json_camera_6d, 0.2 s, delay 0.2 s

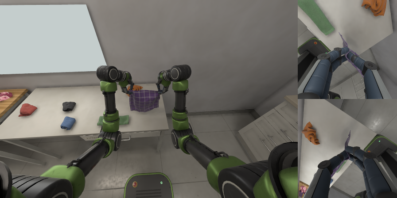R 76 -56 697, -13 53 84, 61 71 -35, 0, tips 0 -4 146, 12 4 147, -12 5 148. L -126 -53 694, 11 52 85, 56 -74 38, 0, tips 0 4 146, 12 -5 146, -12 -4 148. Base. Head -3 49. Camera 1600, 0 -66 -75
{"right": {"position": [0.076, -0.056, 0.697], "rotation": [0.780, -0.469, 0.414, 0.612, 0.709, -0.351], "gripper": 0.000, "thumb": [0.000, -0.004, 0.146], "index": [0.012, 0.004, 0.147], "middle": [-0.012, 0.005, 0.148]}, "left": {"position": [-0.126, -0.053, 0.694], "rotation": [-0.819, -0.434, 0.376, 0.563, -0.735, 0.378], "gripper": 0.000, "thumb": [0.000, 0.004, 0.146], "index": [0.012, -0.005, 0.146], "middle": [-0.012, -0.004, 0.148]}, "base": [0.000, 0.000, 0.000], "head": [-0.049, 0.849]}

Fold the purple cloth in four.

{"right": {"position": [0.076, -0.056, 0.697], "rotation": [0.780, -0.469, 0.414, 0.612, 0.709, -0.351], "gripper": 0.000, "thumb": [0.000, 0.010, 0.139], "index": [0.012, -0.007, 0.142], "middle": [-0.012, -0.007, 0.142]}, "left": {"position": [-0.126, -0.053, 0.694], "rotation": [-0.819, -0.434, 0.376, 0.563, -0.735, 0.378], "gripper": 0.000, "thumb": [0.000, -0.011, 0.138], "index": [0.012, 0.005, 0.141], "middle": [-0.012, 0.009, 0.141]}, "base": [0.000, 0.000, 0.000], "head": [-0.051, 0.851]}
